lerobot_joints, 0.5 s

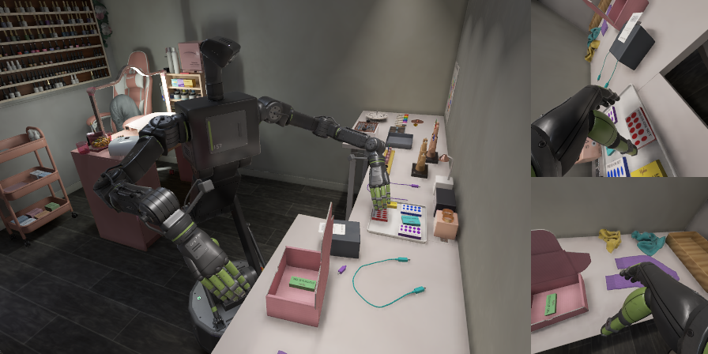R joints 74 45 -58 66 86 -66 23, 638 -260 244, -10 47 -88, 100 5 -9, 96, tips 15 -12 123, 21 106 124, 4 106 125, -13 107 122, -28 104 102. L joints -2 65 2 89 93 -56 -68, 451 470 78, 25 13 -96, -61 79 -5, 94, tips 15 8 124, 21 -101 125, 4 -101 126, -12 -102 121, -28 -98 105. Torso joints 451. Base. Camera 1171 -463 774, -77 44 -46, 52 85 -5
{"right_j1.pos": 74.0, "right_j2.pos": 44.8, "right_j3.pos": -57.8, "right_j4.pos": 66.4, "right_j5.pos": 86.1, "right_j6.pos": -65.7, "right_j7.pos": 22.7, "right_grip.pos": 100, "right_thumb_x.pos": 15.0, "right_thumb_y.pos": -12.1, "right_thumb_z.pos": 123.1, "right_index_x.pos": 21.1, "right_index_y.pos": 105.7, "right_index_z.pos": 124.2, "right_middle_x.pos": 4.0, "right_middle_y.pos": 106.3, "right_middle_z.pos": 125.3, "right_ring_x.pos": -12.5, "right_ring_y.pos": 106.7, "right_ring_z.pos": 121.6, "right_little_x.pos": -28.1, "right_little_y.pos": 104.4, "right_little_z.pos": 102.2, "left_j1.pos": -1.9, "left_j2.pos": 64.7, "left_j3.pos": 2.4, "left_j4.pos": 89.0, "left_j5.pos": 92.8, "left_j6.pos": -56.0, "left_j7.pos": -68.2, "left_grip.pos": 98, "left_thumb_x.pos": 14.9, "left_thumb_y.pos": 7.8, "left_thumb_z.pos": 124.2, "left_index_x.pos": 20.8, "left_index_y.pos": -100.9, "left_index_z.pos": 125.3, "left_middle_x.pos": 3.7, "left_middle_y.pos": -100.7, "left_middle_z.pos": 125.6, "left_ring_x.pos": -12.3, "left_ring_y.pos": -101.8, "left_ring_z.pos": 121.4, "left_little_x.pos": -27.6, "left_little_y.pos": -98.4, "left_little_z.pos": 105.4, "t1.pos": 451.2, "forward.pos": 0.0, "left.pos": 0.0, "turn_left.pos": 0.0}

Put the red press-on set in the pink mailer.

{"right_j1.pos": 74.0, "right_j2.pos": 44.8, "right_j3.pos": -57.8, "right_j4.pos": 66.5, "right_j5.pos": 86.1, "right_j6.pos": -65.7, "right_j7.pos": 22.7, "right_grip.pos": 100, "right_thumb_x.pos": 14.9, "right_thumb_y.pos": -12.0, "right_thumb_z.pos": 123.1, "right_index_x.pos": 21.1, "right_index_y.pos": 105.6, "right_index_z.pos": 124.3, "right_middle_x.pos": 3.9, "right_middle_y.pos": 106.3, "right_middle_z.pos": 125.3, "right_ring_x.pos": -12.6, "right_ring_y.pos": 106.7, "right_ring_z.pos": 121.6, "right_little_x.pos": -28.2, "right_little_y.pos": 104.3, "right_little_z.pos": 102.2, "left_j1.pos": -0.3, "left_j2.pos": 62.4, "left_j3.pos": 0.7, "left_j4.pos": 84.2, "left_j5.pos": 92.5, "left_j6.pos": -55.8, "left_j7.pos": -73.1, "left_grip.pos": 97, "left_thumb_x.pos": 15.0, "left_thumb_y.pos": 7.9, "left_thumb_z.pos": 124.8, "left_index_x.pos": 20.8, "left_index_y.pos": -101.1, "left_index_z.pos": 125.2, "left_middle_x.pos": 3.8, "left_middle_y.pos": -100.7, "left_middle_z.pos": 125.5, "left_ring_x.pos": -12.3, "left_ring_y.pos": -101.3, "left_ring_z.pos": 121.3, "left_little_x.pos": -27.8, "left_little_y.pos": -100.1, "left_little_z.pos": 104.6, "t1.pos": 451.3, "forward.pos": 0.1, "left.pos": 0.0, "turn_left.pos": 0.0}
